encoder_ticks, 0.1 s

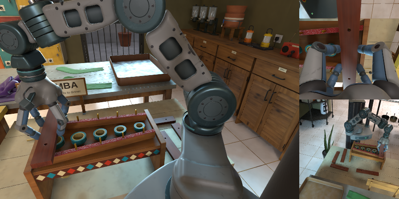R joints 51 -97 32 79 1 69 24, 474 196 963, 0 0 -100, 92 38 0, 64, tips 0 -41 156, 42 0 156, 0 42 157, -41 0 157. Torso joints 578. Base. Camera -37 239 1302, 66 -57 -49, -64 -77 2
2625,939,2408,2951,2056,2833,2316,64,0,-41,156,42,0,156,0,42,157,-41,0,157,578,0,0,2048

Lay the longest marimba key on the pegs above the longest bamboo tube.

2627,938,2412,2955,2056,2826,2315,50,0,-33,154,27,-2,152,0,27,152,-26,-2,153,578,0,0,2048
